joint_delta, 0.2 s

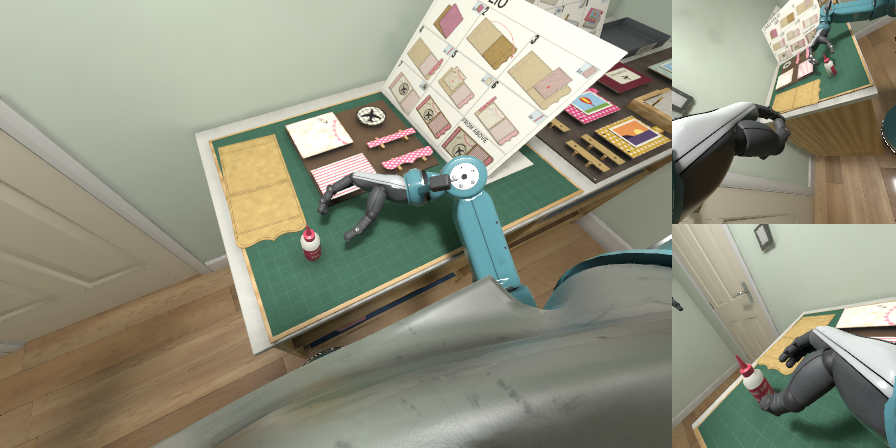R joints 1 12 12 126 77 -82 18, 375 -127 82, -24 87 -44, 96 27 0, 58, tips 15 8 124, 21 80 125, 4 81 125. L joints 60 98 -32 123 121 -68 -27, 380 340 245, 0 0 -100, -58 82 0, 0, tips 32 -78 94, 29 -110 121, 5 -40 64. Torso joints 243. Base. Camera 156 -28 480, 46 -21 -86, -41 -91 0

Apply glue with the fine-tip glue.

R497504486501495514501498t500502500i500500500m500501500 L501500501500501499501500t500500500i500500500m500500500
